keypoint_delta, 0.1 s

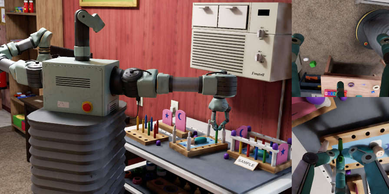R 359 543 1724, 0 100 0, -98 0 21, 6, tips 0 -11 146, 10 6 146, -10 6 146. L -531 381 1968, 0 100 0, 97 0 -26, 142, tips 0 82 147, 71 -41 147, -71 -41 147. Base. Camera 669, 1 23 97, 100 -2 0

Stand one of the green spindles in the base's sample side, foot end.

R501503500494500501507500498t500511494i485493491m514492491 L500500500500500500500500500 B500500500
